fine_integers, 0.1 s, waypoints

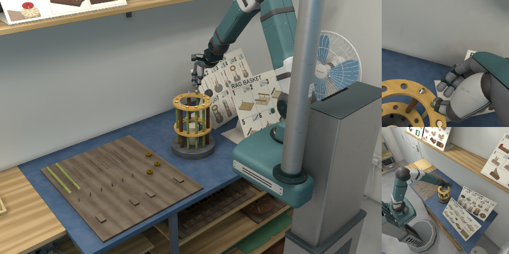R 610 -88 1126, 10 19 -98, 89 -46 0, 11, tips 17 37 121, 23 63 124, 6 63 123. Base. Camera -541 906 1764, 67 -56 -48, -65 -76 -2
61030,-8783,112574,-25778,-15727,-2726,1125,1651,3671,12125,2274,6281,12382,615,6310,12300,0,0,0

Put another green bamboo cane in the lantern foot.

61007,-8746,112548,-25789,-15590,-2825,1680,1551,3471,12225,2374,6381,12482,615,6310,12400,97,0,2
